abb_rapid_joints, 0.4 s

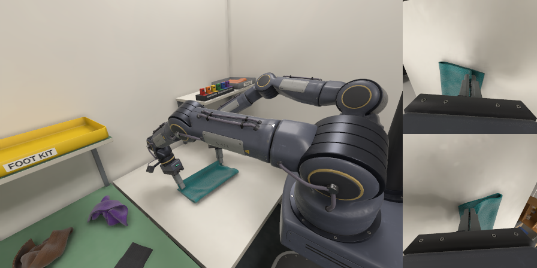R joints 12 83 20 48 -21 73 -72, 557 -109 33, -36 34 -87, -91 8 41, 2. L joints 2 87 2 34 -16 82 -86, 583 146 34, -38 -9 -92, 92 -8 -37, 3. Torso joints 551. Base. Camera 51 542 563, 63 -66 -41, -75 -66 -9
T_ROB_R: MoveAbsJ [11.5,83.1,20.0,47.6,-21.3,73.1,-72.4], vmax, fine, tool0;
T_ROB_R: g_MoveTo 2.5;
T_ROB_L: MoveAbsJ [1.9,87.1,1.6,34.0,-15.6,81.7,-85.7], vmax, fine, tool0;
T_ROB_L: g_MoveTo 2.8;
Set_torso [550.7];
Set_base [0.0,0.0,0.0];

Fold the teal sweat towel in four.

T_ROB_R: MoveAbsJ [11.6,83.1,20.0,47.5,-21.3,73.3,-72.4], vmax, fine, tool0;
T_ROB_R: g_MoveTo 15.5;
T_ROB_L: MoveAbsJ [2.0,87.1,1.6,33.9,-15.6,81.8,-85.8], vmax, fine, tool0;
T_ROB_L: g_MoveTo 15.8;
Set_base [-0.1,0.1,0.0];
